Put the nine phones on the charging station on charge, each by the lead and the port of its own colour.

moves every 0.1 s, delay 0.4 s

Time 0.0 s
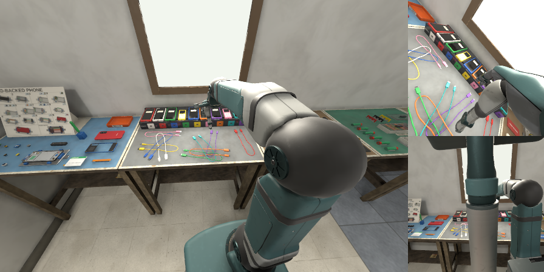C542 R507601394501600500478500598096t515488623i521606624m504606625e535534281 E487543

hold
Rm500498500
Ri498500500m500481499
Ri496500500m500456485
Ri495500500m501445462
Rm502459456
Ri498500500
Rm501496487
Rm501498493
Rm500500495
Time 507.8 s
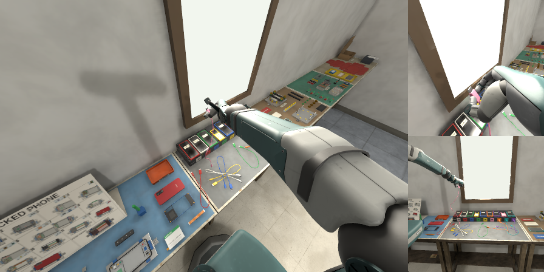C550 R508603375439571536551499586006t519530606i519556607m506545562e545538249 E552550

hold
hold
hold
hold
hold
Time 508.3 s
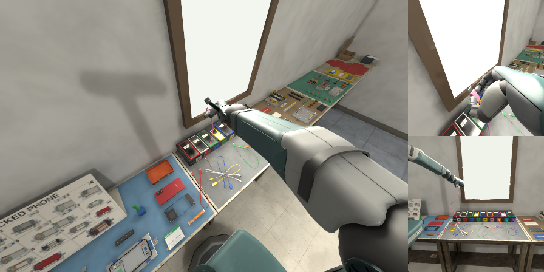C550 R508603375439571536551499586006t519530606i519556607m506545562e545538249 E552550

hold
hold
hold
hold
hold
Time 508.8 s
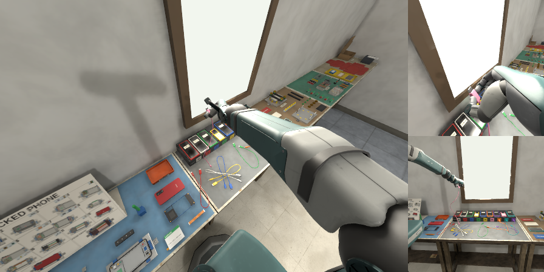C550 R508603375439571536551499586006t519530606i519556607m506545562e545538249 E552550

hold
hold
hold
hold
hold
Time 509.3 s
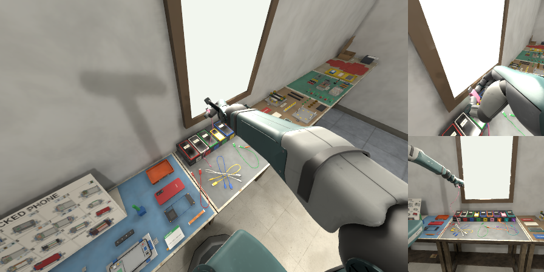C550 R508603375439571536551499586006t519530606i519556607m506545562e545538249 E552550

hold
R505485495
R509471491501501499500
R513463489
R515465490500502500500
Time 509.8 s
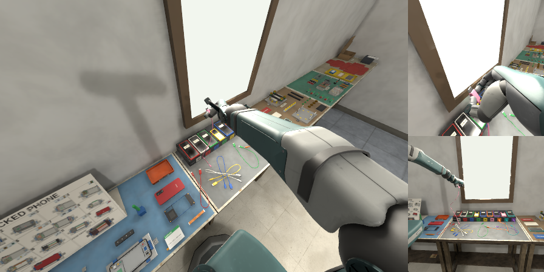C550 R508603375439571536551499586006t519530606i519556607m506545562e545538249 E552550

R520470496500504500500
R527476502500505500500
R533486508500506500500
R536495513500507500500
R537501517500507500500
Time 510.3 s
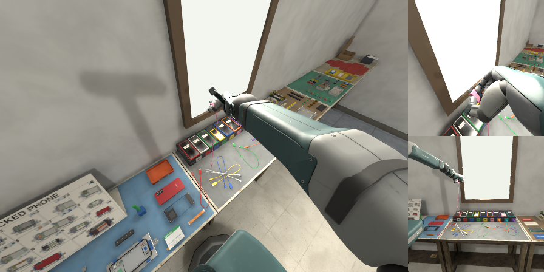C550 R515587371441571539554498584006t519530606i519556607m506545562e548534240 E552550

R538502517500507500500
R538502516500507500500
R538502516500507500500
R538502517500506500500
R538502517500506500500
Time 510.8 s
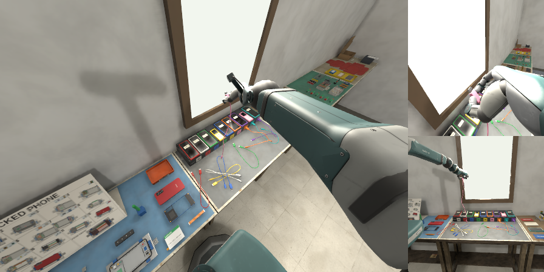C550 R531584377445571545562498578006t519530607i519556607m506545562e550535243 E552550

R539502517500506500500
R539501516501506500500
R538502516501506500500
R538502516500506500500
R538502516500506500500
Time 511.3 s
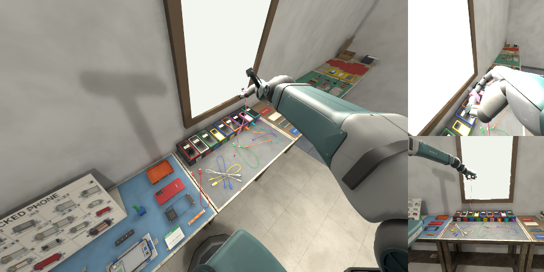C550 R552585386452571551572498570006t519530607i519556607m506545562e553538250 E552550

R538502516500506500500
R538501516501505500500
R538501516501505499500
R538502517500505500500
R538502517500505500500
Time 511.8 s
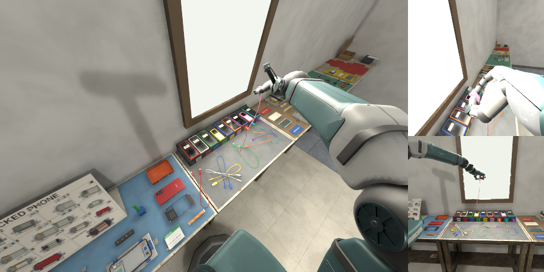C550 R569586394457571556578498563006t519530607i519556607m506545562e558542259 E552550

R538502516500505500500
R537502515501505500500
R538502516501505500500
R538502517500505500500
R538502516500505500500
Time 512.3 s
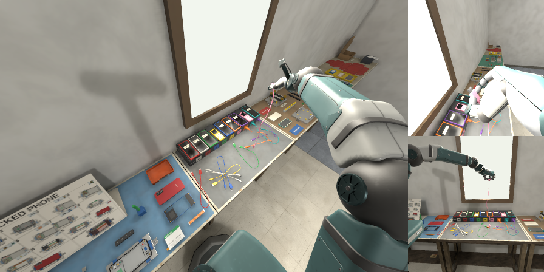C550 R588587403462571559583498555006t519530607i519556607m506545562e565550269 E552550

R535501515501504500500t500504497
R523500509t500503498i502492495
hold
Ri501491495
R500500498500500500500
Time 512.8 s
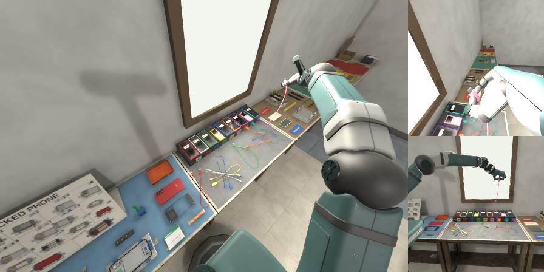C550 R607588412467571562588499548006t519530607i519556607m506545562e573563280 E552550

hold
R501500500
hold
hold
hold
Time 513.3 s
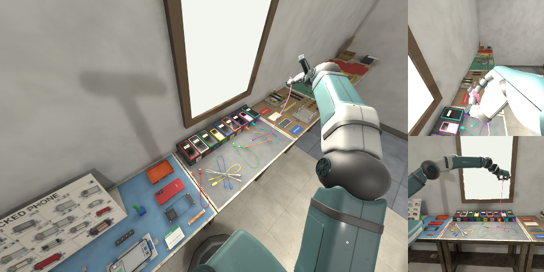C550 R611588413468571563588498547006t520530607i519556608m506545562e574564281 E552550

hold
hold
hold
hold
hold
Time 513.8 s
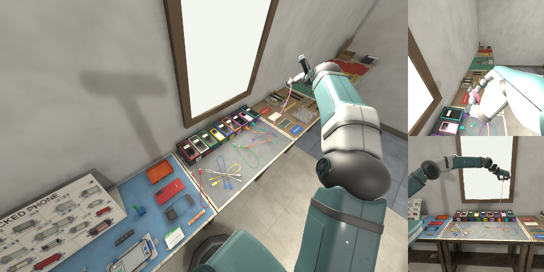C550 R611588413468571563588498547006t520530607i519556608m506545562e574565281 E552550

hold
hold
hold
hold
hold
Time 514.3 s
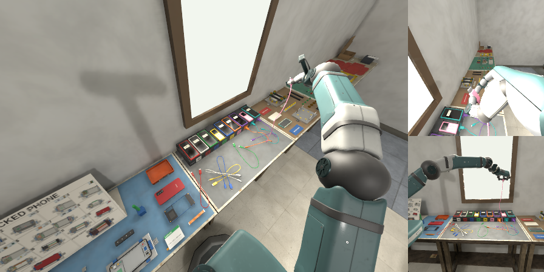C550 R611588413468571563588498547006t520530607i519556608m506545562e574565282 E552550

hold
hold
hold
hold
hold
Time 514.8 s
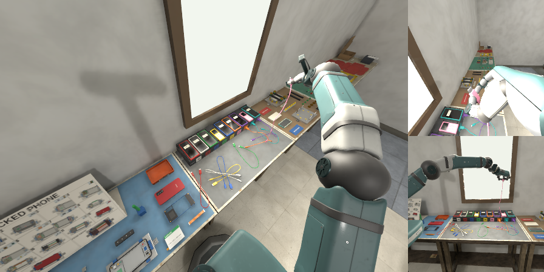C550 R611588413468571563588498547006t520530607i519556608m506545562e574565282 E552550

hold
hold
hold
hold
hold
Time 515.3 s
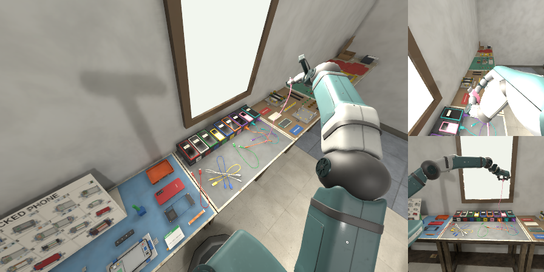C550 R611588413468571563588498547006t520530607i519556608m506545562e574565282 E552550

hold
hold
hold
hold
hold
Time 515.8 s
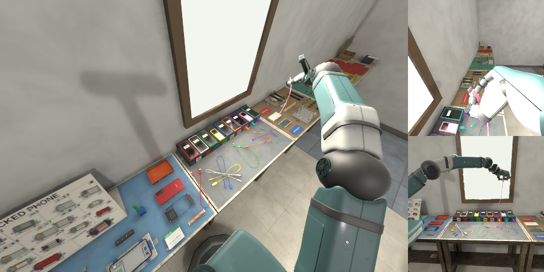C550 R611588413468571563588498547006t520530607i519556608m506545562e574565282 E552550

R502508499
R504516496500501500500
R509518490500502500500t499502498i502492495
R513515483500503500500
R518511476500504500500
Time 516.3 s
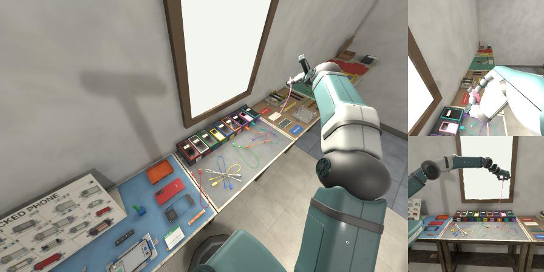C550 R612589413468571563588498547006t520530607i519556608m506545562e574564281 E552550

R522510472500504500500t499502498
R524515469500505500500
R523521468499505500500
R521529468499505500500
R518535469500504500500t500503498i501491495
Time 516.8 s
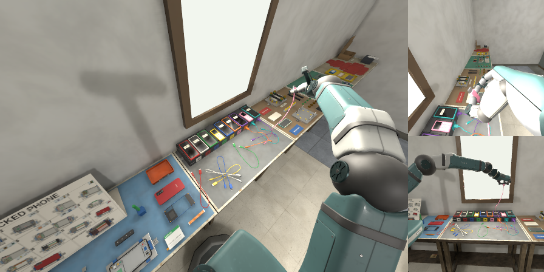C550 R619597404472570565591498542006t519530606i520556607m506545562e575557274 E552550

R514539470500504500500t500505498i501490494
R509539470499503500500t500507497i501488493
R497538470t500508496i502487492
R484535471500500500500t500509494i502485489
R474533473500498500500t500509494i502484488
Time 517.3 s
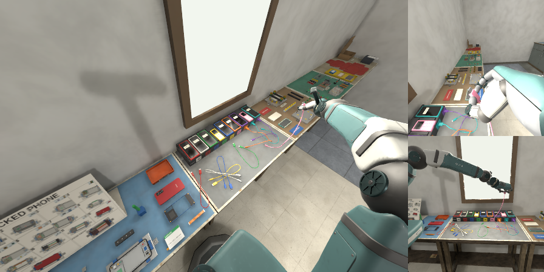C550 R629612388477570567594498534006t519530607i520556608m506545562e576551266 E552550

R469532476500497500500i503484489
R466535485499496500500
R465537495499495500500
R465540508499494500500t500504496i503487491
R466541518500494500500t499500498i502491494m500500499
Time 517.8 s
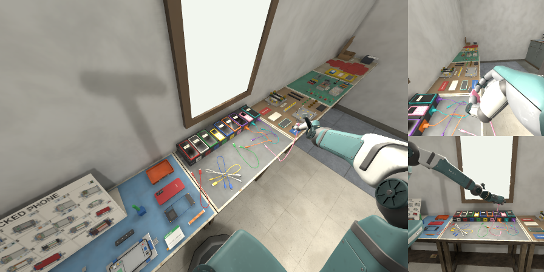C550 R620631373477570567594498535004t519532607i519556608m506545562e574547261 E552550

R470542524500494500500t499499498
R474543525500495500500t499501498
R482545526500496500500t499504497i501491494m500500501
R489547527500497500500t500507497i502490494
R494549527500498500500t500508497i503488493
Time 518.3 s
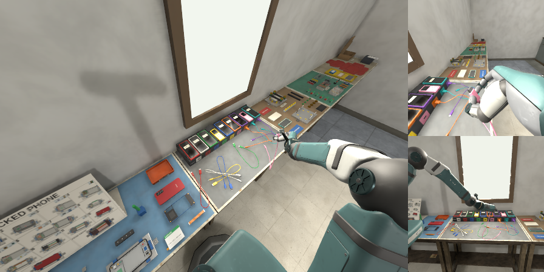C550 R603652378470571564590498544006t519530607i519556607m506545562e572554272 E552550

R496549527500498500500t500508496i501486491
R497548527t501509494i498484488
R496545528501499500500t501509494i503484489
R492538527502498501500
R487530526502498501500
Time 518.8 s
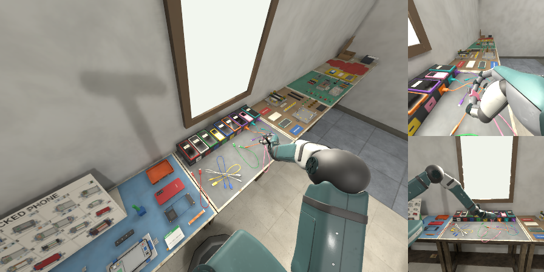C550 R597676392466571562587498550005t519531607i519556608m506545563e574575289 E552550

R484524526503498501500
R483521527503498501500
R482521527503498502500
R483520526503498502500
R485518521502498501500
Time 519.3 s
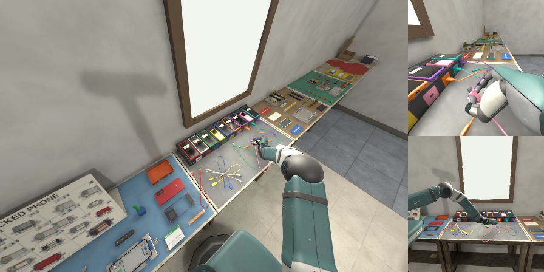C550 R591695406463569562585498553004t520532607i518557608m506545563e573597298 E552550

R489514516
R493510511501499500500t498506496i503485490
R495508507t498502498i503489493m500500499
R497506503
Rt499504496i500487491
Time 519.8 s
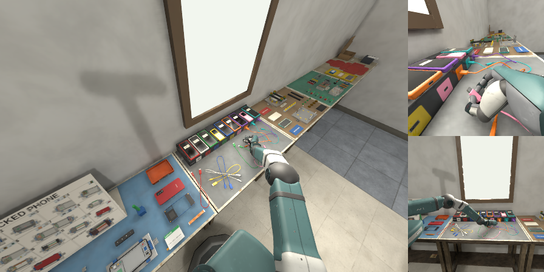C550 R583705418459566563583498556004t521532607i518556608m506545563e569616302 E552550

Rt501505496
Rt502507496i496486490m500500501
R500501500t503508495i502485489
Ri503484489
hold
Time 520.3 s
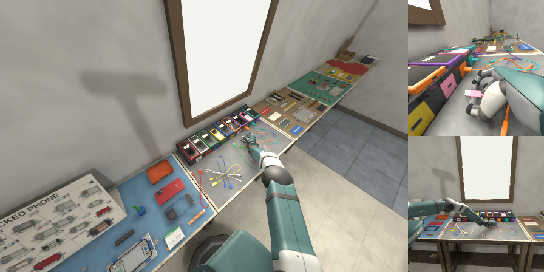C550 R582707420458566563582498557004t518532606i520556608m506545562e568620302 E552550

Rt501506497i502488493
Rt500502499i500496498
Rt499499500i499501500
Rt500496501i499503500
Rt500494501i499505499
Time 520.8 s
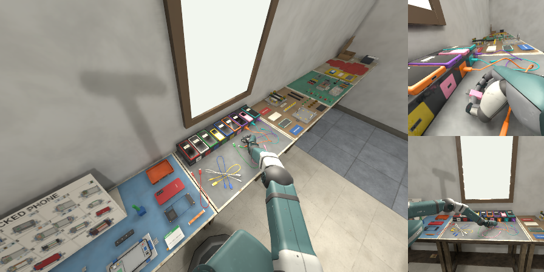C550 R582707420458566563582498557004t519532607i520557608m506545563e568620302 E552550

Rt499490501i498511499m500499505
Rt498491500i498509499m500499506
Rt497492500i499505500m500500506
R500500500500500500500t497496498m500500506
Ri500499500m500499505
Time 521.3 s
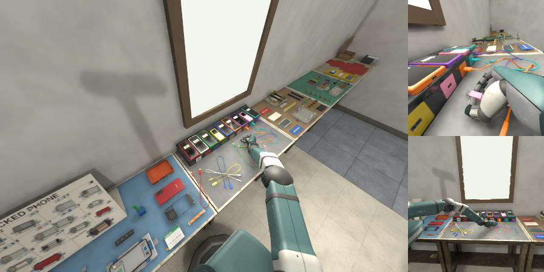C550 R582707420458566563582498557016t519524608i518566608m506545565e568620302 E552550

R501499499m500499504
Rt499501499
Rt500502500
Rt502506500
Rt501505500
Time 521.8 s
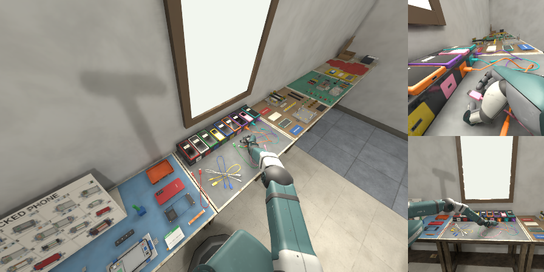C550 R582707420458566563582498557022t516520606i517568608m506544573e568620302 E552550

Rt501504501
hold
R501501499
R501502498
hold
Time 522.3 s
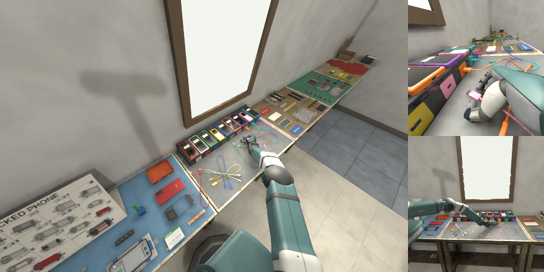C550 R582707420458566563582498557016t517525606i517568607m506544574e568620302 E552550

hold
Rt499499500i500499500
Rt499503500i500495500
hold
Rt500504500i501495500
Rt500504500i501495500
Ri501495500
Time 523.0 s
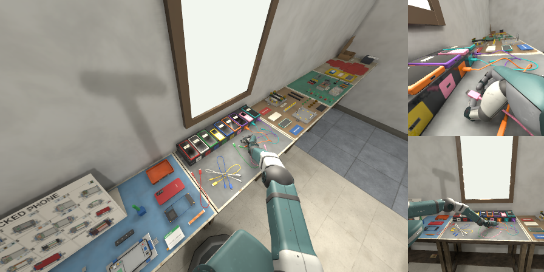C550 R582707420459566563583498556014t518526607i517567608m506544574e568620302 E552550

Rt499498500i500495500
Rt499499500i500499500
R500503500t500507496i501493496m500500499
R500506500t501515493i503488492m500500497
R500509500t501519490i503484489
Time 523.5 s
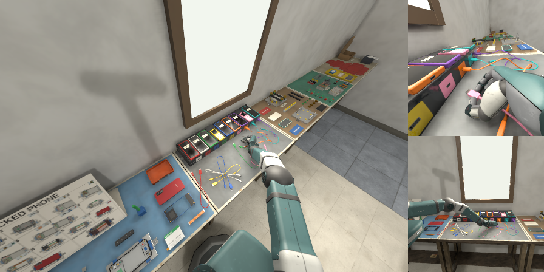C550 R582707419459566563583498556007t518530607i518560608m506544574e568620302 E552550

R500510500t502519491i503482489m500500497
R499512500m500500497
Rt501519490i502481488m500500497
R498513500t501520489m500500497
Rm500500497
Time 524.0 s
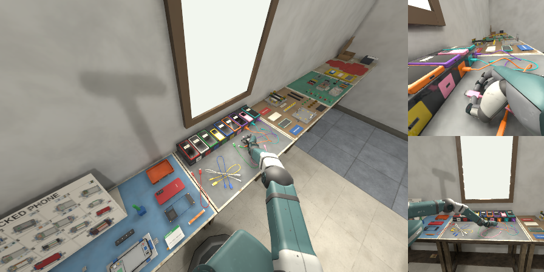C550 R583708420459566563582497556005t519532606i519559608m506544571e569621302 E552550

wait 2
R501502502500500500500m501500498
Rt499513493i502488493m501499500
Rt498502499i500501498m500499504
Rt497494500i498509499m500500504
Rt497492501i495510499m500501504
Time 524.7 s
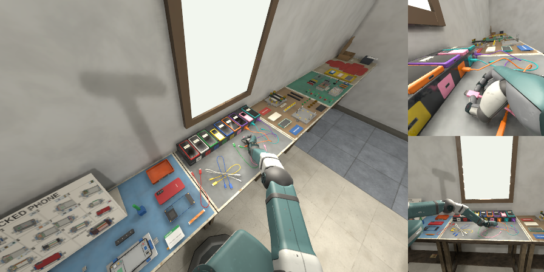C550 R583708421459566563582496557005t520532607i519558608m506545568e569621302 E552550

Rt497491502i497509500m500500503
Rt497493501i498503500m500500504
Rt496494501m500500504
R498504499m500500504
R497507498499501502500
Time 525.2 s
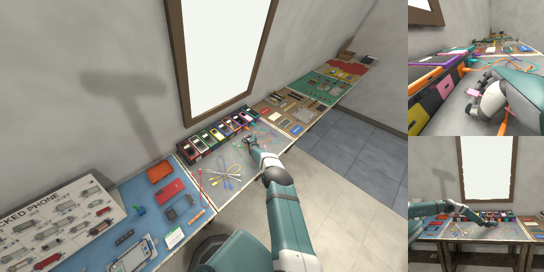C550 R583707420459566564582496556012t519529606i518567607m506544571e569621302 E552550

R497509497498501503500
R497509497
Rt499501500i501496499m500500499
Rt500510497i502488496m500500497
Rt501518493i503482491
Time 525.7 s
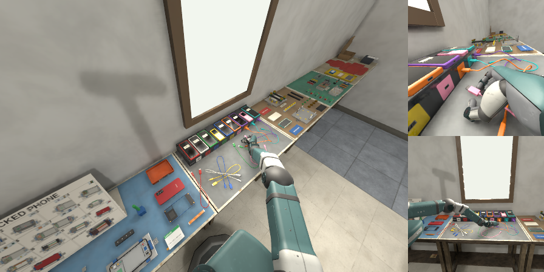C550 R583707420459565564583498556017t518525606i517569607m506544575e568621302 E552550

Rt499499501i499503502m500499500
Rt499493503i499508504
Rt498491503i498510504m501498501
Rt498492502
hold
